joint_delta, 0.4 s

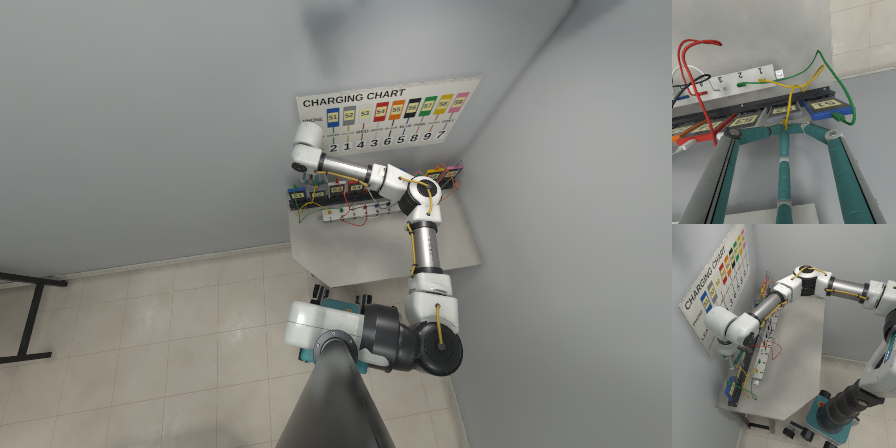R joints 85 -2 -83 87 80 -96 19, 537 192 185, 7 1 -100, 37 93 3, 0, tips 0 -4 200, 5 5 201, -5 4 200. Torso joints 430. Base. Camera 39 9 1079, 35 7 -93, 20 -98 0

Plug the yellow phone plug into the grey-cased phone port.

R497500498499497502500500t500507497i492493496m506495497 B500500500
